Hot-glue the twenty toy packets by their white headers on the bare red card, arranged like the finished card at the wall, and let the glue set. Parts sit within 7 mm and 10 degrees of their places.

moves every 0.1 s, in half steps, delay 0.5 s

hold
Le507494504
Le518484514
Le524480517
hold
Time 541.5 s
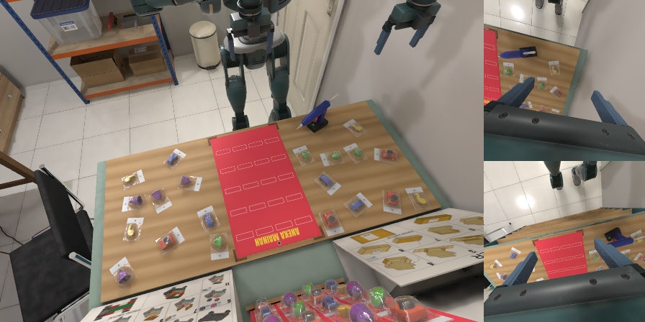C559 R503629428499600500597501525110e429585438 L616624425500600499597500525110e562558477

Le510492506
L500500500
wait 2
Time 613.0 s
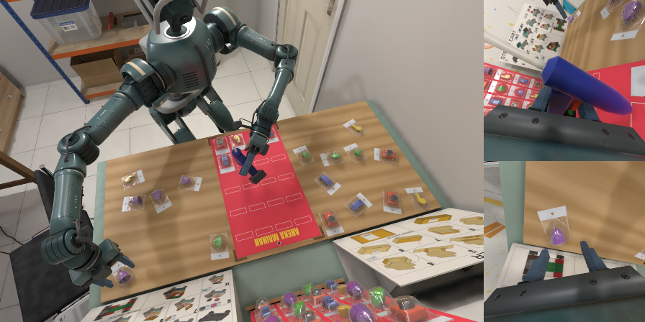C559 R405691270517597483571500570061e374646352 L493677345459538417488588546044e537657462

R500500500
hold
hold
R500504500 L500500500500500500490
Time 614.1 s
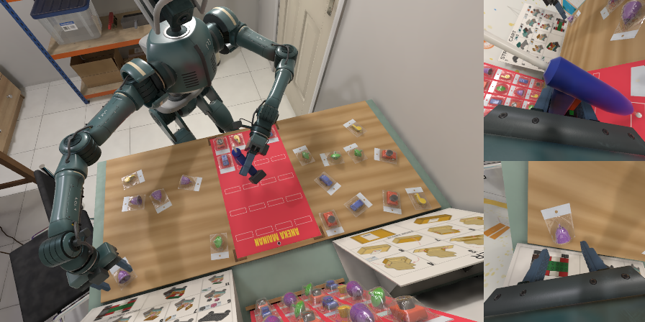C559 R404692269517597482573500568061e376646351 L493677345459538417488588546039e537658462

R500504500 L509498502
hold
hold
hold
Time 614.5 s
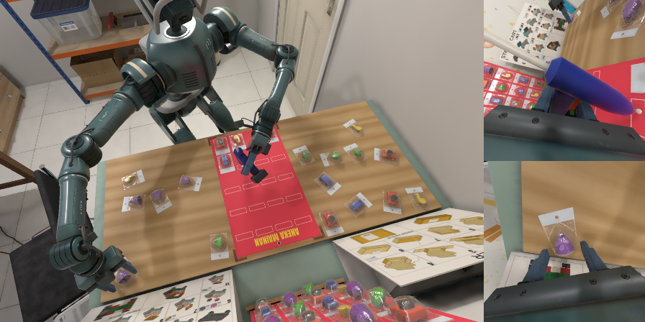C559 R404701268517597482573500569057e375649351 L495677346459537417488588546038e538659463

hold
hold
R500498500500500500497 L500488502500500498508
L500476502
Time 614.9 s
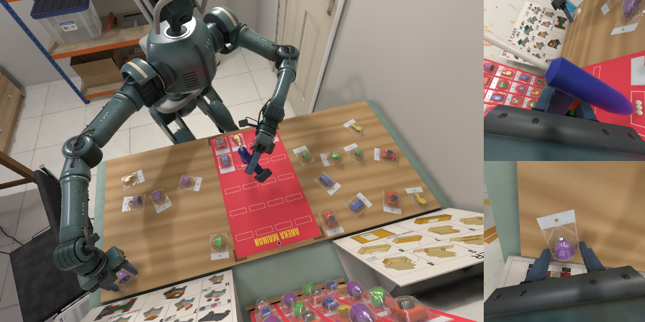C559 R404703268517597482573500569056e375649351 L498677346459538417488588546038e539660464

R500500500500500500497 L502458500500500500508e502468501
Re502494500 L500448500
L500454500500500500508
R500500500500500500497 L500472500
L500490500500500500508
hold
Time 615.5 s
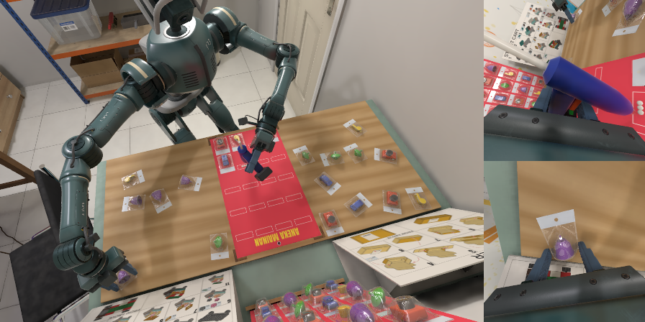C559 R404702268517597482573500569051e375649351 L498674346459538417488588546042e539658465

R500500500500500500497 L500498500
hold
R500490500 L504500501
R498478500 L513500501500498500500
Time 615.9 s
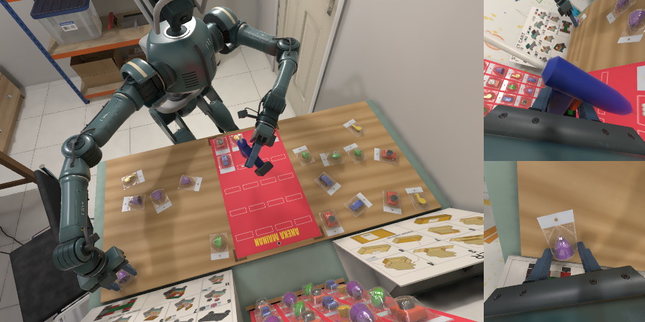C559 R404702268517597482573500569049e375649351 L498666346459538417488588546044e539652464

R500458502 L530498507500494500500
R503444503 L550498513500492500500
R513452513500492500500 L568500517500490500500
R527472527500482500500 L580502518500486500500
R551488550500468500500 L585500519500484500500
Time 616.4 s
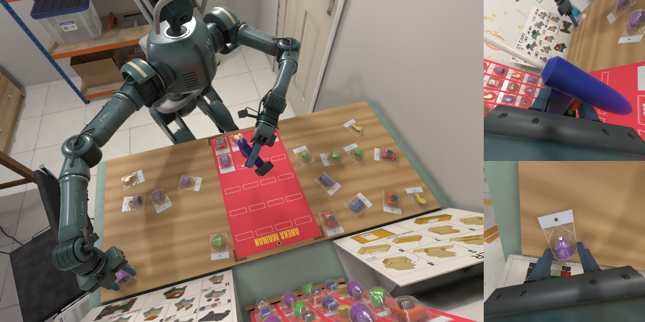C559 R404701268517597482573500569047e375648351 L498666346459538417488588546044e539652464

R573496574500454500500 L585500521500486498500
R585498591500444500500 L579500521500488498500
R589500600500440500500 L568500519500488500500
R590500604500438500500 L548498513500490500500
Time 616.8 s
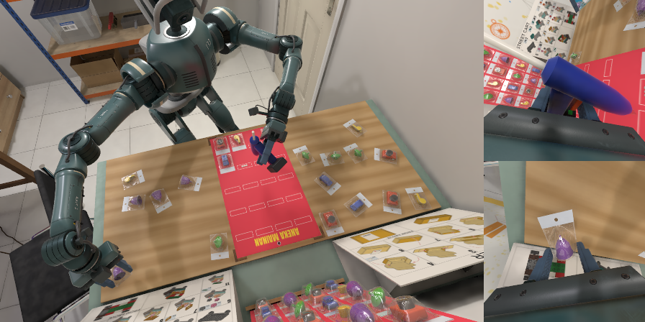C559 R406691270517597483570500572047e375646351 L510666349465538414485588545044e542652469

R586500607500438500500 L528498508
R585500608502436500500e506492499 L511498504500498500500
R580502607502436500500 L502500501
R578500605500438500500
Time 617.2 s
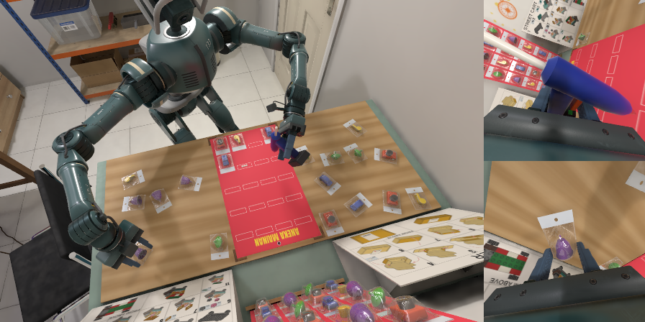C559 R422690287522597490541501591047e369647354 L528666353474537411481588543044e546653476

R574502606500438500500
R572500605502436500500
R567500602502438500500e544482486
R564500600500438500500
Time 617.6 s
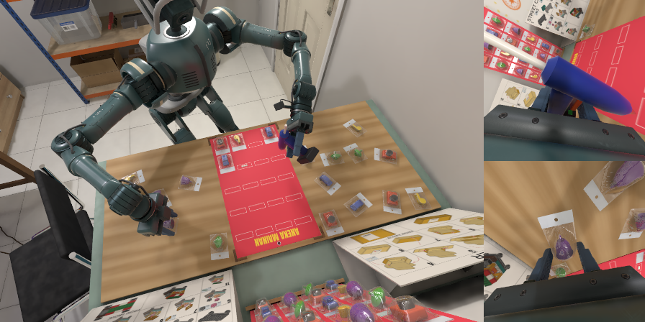C559 R441690309524597501495501600047e368647354 L533666355477537410479588542044e547653479

R562500599500438500500 L500498500
R559500595502438500500
R556500592502438500500
R556500590500438500500
